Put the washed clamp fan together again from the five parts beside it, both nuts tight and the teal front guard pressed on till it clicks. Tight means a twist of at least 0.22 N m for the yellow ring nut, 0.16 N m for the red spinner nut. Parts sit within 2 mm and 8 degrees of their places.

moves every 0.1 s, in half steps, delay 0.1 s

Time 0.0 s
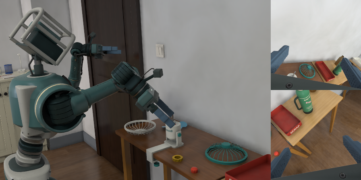C514 R521590492567574491491495401110e486570569 L474551652599507489491474404110e397609694

hold
B504498501
B514493502
B527487504
B539481506
B548476508
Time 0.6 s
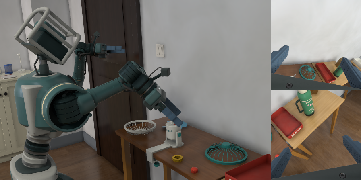C514 R530590493567573491492496400110e492570570 L482551653599507490492474404110e403609695

B553474509
B553474509
B550475509
B543479508
B532484506
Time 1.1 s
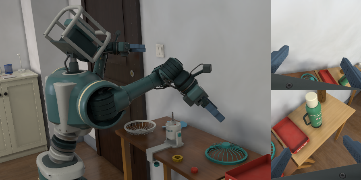C514 R563590499567574493495495400110e522570574 L510551657599507493495474404110e429609696

B519490503
hold
hold
hold
hold
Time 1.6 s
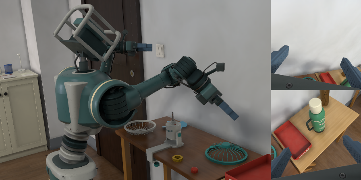C514 R570590500568574494496495400110e532570576 L516551658600507494496474404110e437609697

hold
hold
hold
R514494503480494497460 L497528508501500507460
R533488507456488496460 L493558516503500514460
R549480516434482493461e480602537 L490586524506498523460
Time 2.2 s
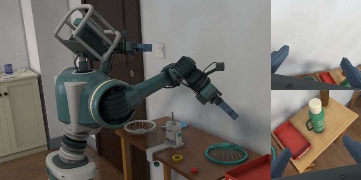C514 R573589500569572489499486401100e531575579 L516555659599511494497474403101e433611697

R557476523421478489500e479650524 L489602528508498531460
R558476533411474484500e463664517 L489614531510498541460
R555478541409474483500e445648513 L484614533511498545460
R545480545415476480500e435632506 L483608531511498545460
R535484544422480479500e441638475 L484598530510498541460
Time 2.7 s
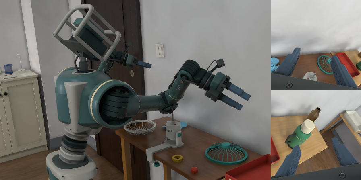C514 R586584507580546461511426433065e523606584 L513580666592539497504481402061e421614698

R531490548421478477500e436648448 L484602530510498544500
R527494558417474473500e425646428 L483608531511498545500
R518498566415470469500e418636407 L482608533511498542500
R510504575417468467500e418626376 L480606531510498538500
R503512576419468467500e421608347 L484590527507498530500
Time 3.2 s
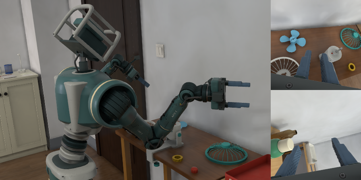C514 R594581525595491469494401511065e501649563 L508611675568574504511495401021e414614698

R494518574425468467500e429580336 L489566520506498520500
R487522569431468465500e439554326 L493542513503498511500
R480524568436470465500e456526318 L496524507
R475528571435468463500e469500310 L497512503500500503500
R467530572434466462500 L499504501
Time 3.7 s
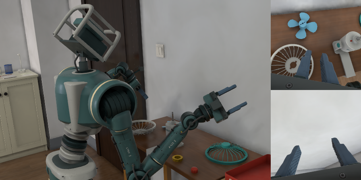C514 R592587543590457510460429558065e488661527 L505624679557582507513500401021e412615698

R460538574434464459500
R456544578434462456500
R453550581432458452500
R449556579431456450500
R448562575431456448500
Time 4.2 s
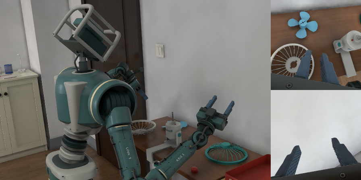C514 R579600565552452571419499559065e493644481 L505625679557582507512500401021e412615698

R445566572432454443500e579416449
R445568566436452442500
R443570562439450442500
R445574555439450442500
R446578551442450442500
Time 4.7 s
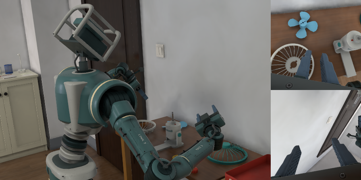C514 R564619582496492600422563502065e515624475 L505625679557582507512500401021e412615698

R446580545443450441500e569470538
R446584540443448441500e562484551
R449586534443446441500e559492559
R455584528443446441500e558494569
R456582524445446442500e552498578
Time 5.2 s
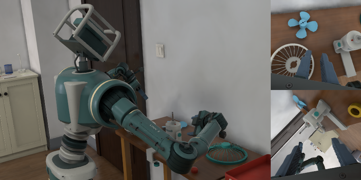C514 R550642592463552577479576439065e532619489 L505625679556582507512500401021e412615698

R459580521446444441500
R462578518446444441500
R467572518448446442500
R472564517453448445500
R477552514460456452500
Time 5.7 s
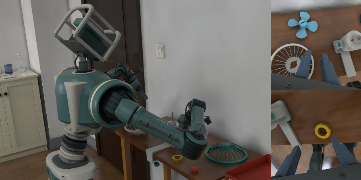C514 R541660597475593528544537418065e541619509 L505625679556582507512500401021e412615698

R483538508470468465500
R489524506479478476500
R494514503489488486500
R497506503
hold
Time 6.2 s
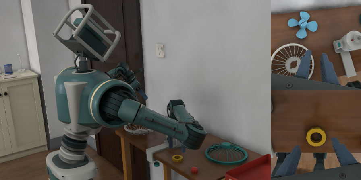C514 R537669599501600500571500430065e543619525 L505625679557582507512500401021e412615698

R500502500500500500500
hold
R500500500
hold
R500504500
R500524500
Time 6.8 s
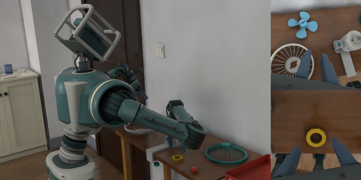C514 R537669599501600500571500430065e543619525 L505625679557582507512500401021e412615698

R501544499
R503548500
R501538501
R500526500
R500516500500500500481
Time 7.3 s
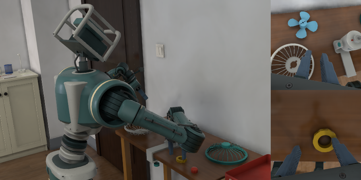C514 R537679599501600500571499430066e541622525 L505624679557582507512500401021e412615698

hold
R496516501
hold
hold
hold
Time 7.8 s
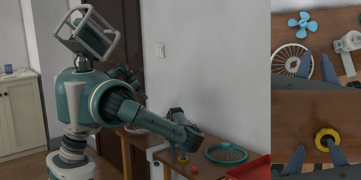C514 R538679599503600499571497430047e541622525 L505625679557582507512500401021e412615698

R497490500503498503500
R501466499501492501519
R516456493501480501500
R520466486503470503500
R523480486503470503500
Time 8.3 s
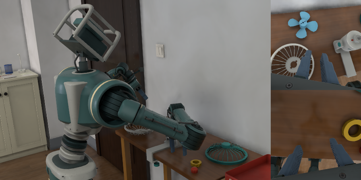C514 R539673598502600499578498437063e543620525 L505624679557582507512500401021e412615698

R518490487501476501500
R513496493501486501500
R508498494500492500500
R506500497
R501500499
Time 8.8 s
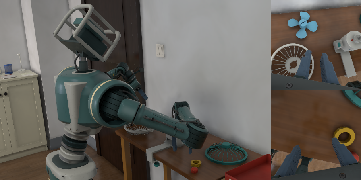C514 R543671595501600500587499451066e544617521 L505624679557582507512500401021e412615698

hold
hold
R516500487500488500500
R531498475501472501500
R540498466501458501500
R541502465500450500500
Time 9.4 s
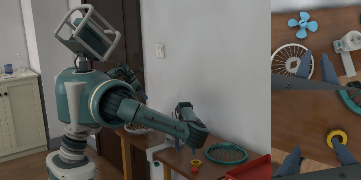C514 R548670591500600500594500467066e545614516 L505624679557582507512500401021e412615698

R542508466500450500500
R540514469500456500500
R525524477500468500500
R510532490500484500500
R503536497500494500500
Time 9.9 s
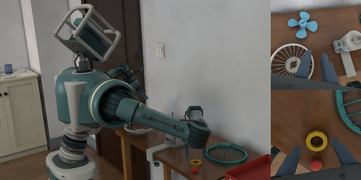C514 R556675584500600500600500500066e544613511 L505625679557582507512500401021e412615698

R500532500
R500524500
R500514500500500500480
R500506500
hold
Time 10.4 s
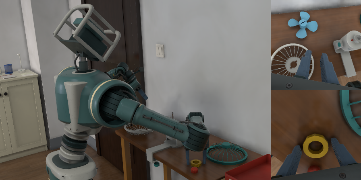C514 R556681584500600500600500501059e543615511 L505625679557582507512500401021e412615698

hold
hold
hold
R501474501500492500496 L496512499500502500500
R501444501500480500500 L492524497
R506420508500456500500 L486538494500504500500
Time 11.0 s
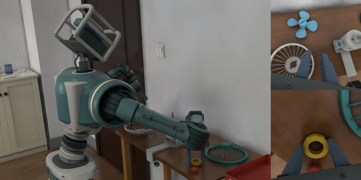C514 R557677584500600500600500505049e544614511 L505626679556582507512500401021e411615698

R508414514500436500500 L483548492500508500500
R516418521500426500500 L483556492500510500500
R518426527500422500500 L480560492500512500500
R521438533499422501500 L479562490500512500500
R524446535500422500500 L479562490500514500500
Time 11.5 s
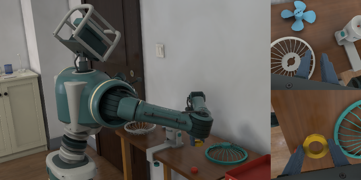C514 R560656589500600500579500561049e548605515 L500640677557582502504500400021e401616696

R528452540500422500500 L479560490500514500500
R530456544500422500500 L479560490500512500500
R531460548501422499500 L480556492500510500500
R535462550501424499500 L484548493500508500500
R540464554500424500500 L486538494500506500500
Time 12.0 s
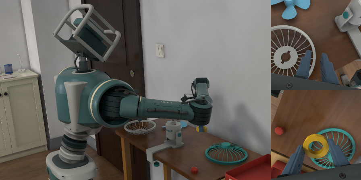C514 R568644601501600499520500598049e550597527 L495656674557582496493500400021e391614694

R540466559500428500500 L490530496500504500500
R535474555503442500500 L493522499
R530480544503460500500 L496516499500502500500
R520488525501478499500 L496510499
R510492516500488497500
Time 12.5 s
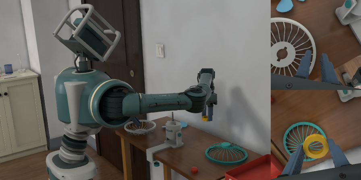C514 R578637614501600500469501595049e549590546 L493662673557582494490500401021e388614693

R504498507 L499502499
R503500503500498500500
hold
hold
L500518500499500501500
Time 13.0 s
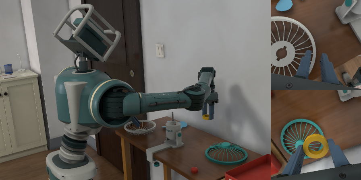C514 R579636615501600499466501594049e549589547 L492663673557582494490500401021e387614692

L500536500
L500542500
L500536500
L500526500
L500518500
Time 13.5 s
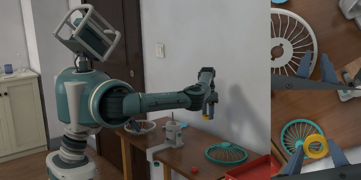C514 R579636615501600499466501594049e549589547 L493671673557582494490499401021e388618691

L500508500
hold
hold
L500500500500500500486
hold
hold
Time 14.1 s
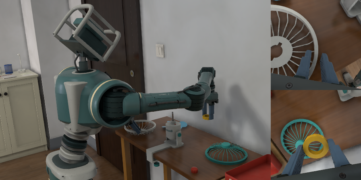C514 R579636615501600499466501594049e549589547 L492673673557582494490499401018e388619690

hold
hold
hold
L500500500500500500497
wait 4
L500474500500502500500
L503446497500506500500
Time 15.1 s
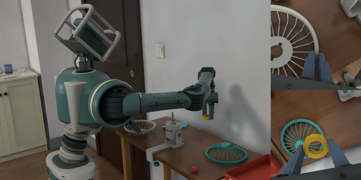C514 R579636615501600499466501594049e549589547 L492672673556582493490499401008e388619690

L508418489500512500500
L514406477500518500500
L520402466500524500500
L527406456500528500500
L534412446500530500500
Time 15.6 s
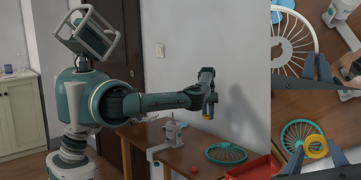C514 R579636615501600499466501594049e549589547 L497647666554582483472499404008e395615695

L538418439501532499500
L541424434501532499500
L542430429500532500500
L547436425500532500500
L550442422499532499500
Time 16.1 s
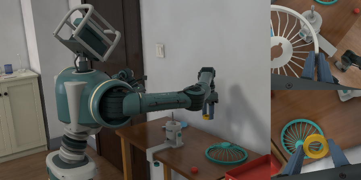C514 R579636615501600499466501594049e549589547 L508627648547582468445499417008e423619695

L552452419500528497500
L552464419501524499500
L545482429500520500500
L535502445499514499500
L523524466499508499500
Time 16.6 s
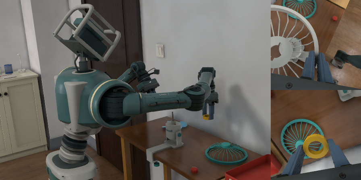C514 R579636615501600499466501594049e549589547 L519620630540582459429499429007e446617690

L513538482501506499500
L504546493
L500546500
L499544501
L500538500
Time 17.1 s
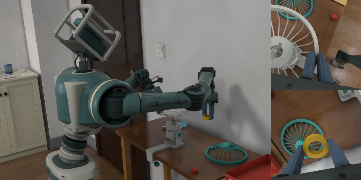C514 R579636615501600499466501594049e549589547 L522630627539582458427500432007e447622687

L500528500
L500518500
L500508500
hold
hold
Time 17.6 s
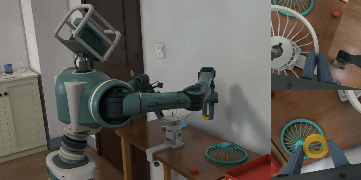C514 R579636615501600499466501594049e549589547 L522636627539582458427500432008e444625686

hold
L499506501
L501514501
L500518500
L500518500
L500518500
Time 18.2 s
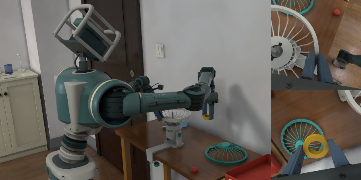C514 R579636615501600499466501594049e549589547 L522639627539582458427500432008e443626686

L500518500
L500516500
L501512501
hold
hold
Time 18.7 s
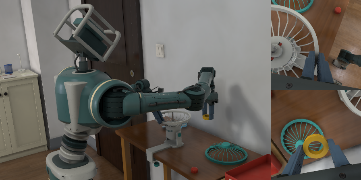C514 R579636615501600500466501594049e549589547 L522643626539582458427500432007e441628686

R500500500
hold
L500502500500500500514
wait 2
L500500500
L500494500
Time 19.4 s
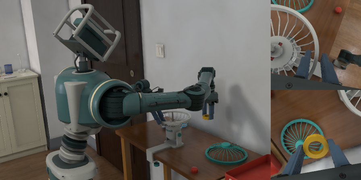C514 R579636615501600499466501594049e549589547 L522643627539582458427500432021e441628686

L500470500
R497498503 L500446503500498500535
R480494514500494500500 L506436514499492499500
R460486528500486500500 L511438531499484499500
R441480545500474500500 L520454559500478500500
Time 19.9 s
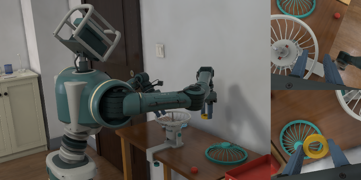C514 R576636617501600500464501593049e548589548 L523632629541582459429500429037e444624687

R428476555500464500500 L530472583500472500500
R418476559500456500500 L535492600499466499500e482494513
R417476561500452500500 L538506606499460499500
R417480561500452500500 L538518609499456499500
R418486559500454500500 L538524609500456497500
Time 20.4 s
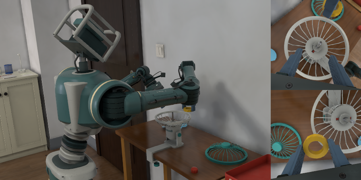C514 R556629632502600500432501574049e545587558 L531628653552581473454499411056e441620691

R425498555500460500500 L537530607500456497500
R435508548500468500500 L537532607500454497500
R456522533500480500500 L535536609500454497500
R477534517501488501500 L535538606500458497500
R490544507 L535540603500462497500
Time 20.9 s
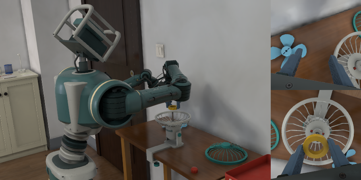C514 R539632644502600500414501550049e539587570 L541638685560580497497499400056e438621691

R497546500 L532538595501468499500
R500542500 L525530576501478499500
R500536500 L518522555501486499500
R500528500 L511514534501492499500
R501518499 L507508518501496499500
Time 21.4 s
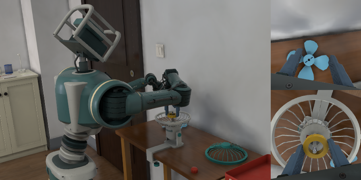C514 R538642644501600500413501550049e539592570 L547645702560580509515499401056e441621690

L503502508501498499500
hold
R499500501
hold
R500500500
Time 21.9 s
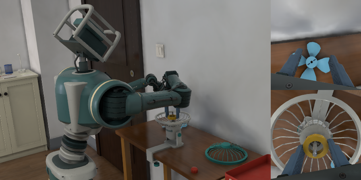C514 R538644644501600500413501550049e539593570 L548646704560579510517500401056e442621690

hold
R501504499
R503512500
R503518500
R500518500
R500516500
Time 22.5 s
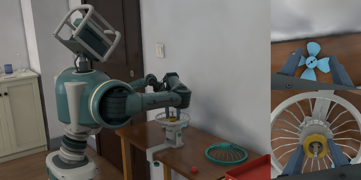C514 R539646644501600500413501550049e538594569 L548646704560579510517500401056e442621690

R500514500
R500510500499526499500
R500506500499572499500
R500506500500608500500
R500506500500620500500e497516500
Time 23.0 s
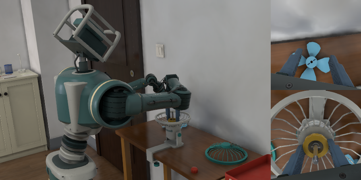C514 R539648644502600500443501582048e538596569 L548646704560579510517500401056e442621690

R500506500500622500500
R499506501500622500500
R499506501500622500500
R499506501500622500500
R499506501500620500500e494518503
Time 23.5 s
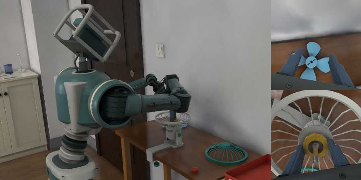C514 R539649644502600500548499588048e538598569 L548646704560579510517500401056e442620690

R499506501500622500500
R500506503500624500500
R500506503500622500500
R500506503500622500500
R500506503500620500500e493520504
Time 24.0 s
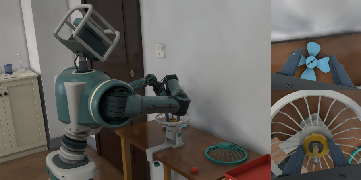C514 R539649644502600500600498497048e537602570 L548646704560579510517500401056e442620690

R503506503500622500500
R503506503500622500500
R503506503500622500500
R503506503500622500500
R504506501500622500500e490522504
